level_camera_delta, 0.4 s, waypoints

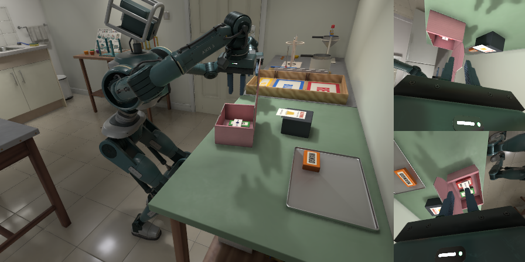R 120 264 748, 5 98 19, -92 -3 38, 26. L 261 319 1144, -9 53 -84, 99 -1 -11, 25. Base. Camera 1312, -2 48 88, 100 5 0

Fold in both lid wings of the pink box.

R560515472505487496500 L527496445515518499500 B500500500
